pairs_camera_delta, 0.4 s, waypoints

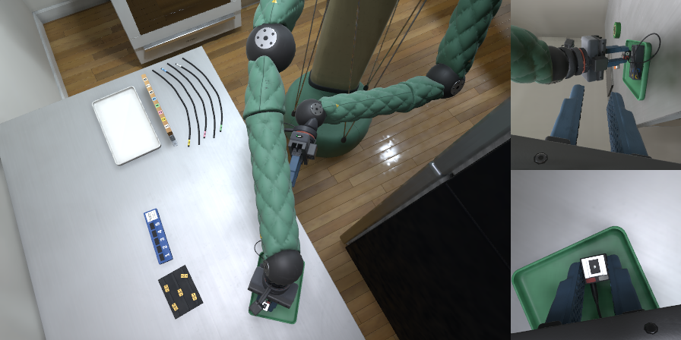R 27 353 907, -17 69 70, -92 -37 15, 24. L 96 28 932, -30 91 -30, 20 36 91, 25. Camera 1002, 0 -37 -93

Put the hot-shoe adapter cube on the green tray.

R: position x=-1 y=+0 z=+1 rotation rx=+0.1 ry=+0.1 rz=+0.5 grip=+14 | L: position x=+0 y=+0 z=+0 rotation rx=-0.1 ry=-0.1 rz=+0.0
